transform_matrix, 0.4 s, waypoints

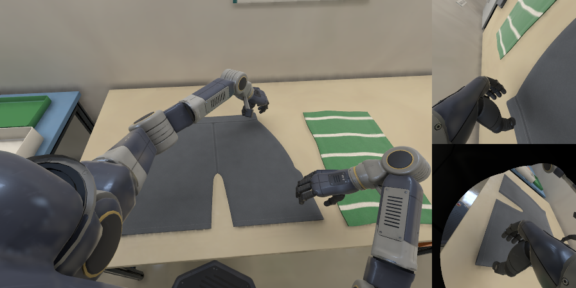R 432 -146 862, 0 0 -100, -27 96 0, 58, tips 15 11 124, 21 84 126, 4 84 125, -12 84 122, -28 86 110. L 729 140 863, 24 19 -95, -64 77 0, 58, tips 15 -10 124, 21 -84 125, 4 -83 125, -12 -84 122, -28 -86 110. Base. Head 24 52. Camera 104 30 1436, 56 25 -79, 41 -91 0
right matrix: -0.964 -0.266 -0.003 0.432 -0.266 0.964 0.000 -0.146 0.003 0.001 -1.000 0.862; gripper: 0.058; thumb: 0.015 0.011 0.124; index: 0.021 0.084 0.126; middle: 0.004 0.084 0.125; ring: -0.012 0.084 0.122; little: -0.028 0.086 0.110
left matrix: -0.735 -0.635 0.238 0.729 -0.606 0.772 0.190 0.140 -0.304 -0.005 -0.953 0.863; gripper: 0.058; thumb: 0.015 -0.010 0.124; index: 0.021 -0.084 0.125; middle: 0.004 -0.083 0.125; ring: -0.012 -0.084 0.122; little: -0.028 -0.086 0.110
base: 0.000 0.000 0.000
head: 0.417 0.907

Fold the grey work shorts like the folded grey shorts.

right matrix: -0.958 -0.288 -0.004 0.430 -0.288 0.958 0.000 -0.146 0.004 0.001 -1.000 0.858; middle: 0.004 0.083 0.125
left matrix: -0.740 -0.626 0.246 0.731 -0.596 0.780 0.192 0.139 -0.312 -0.004 -0.950 0.858; index: 0.021 -0.084 0.126
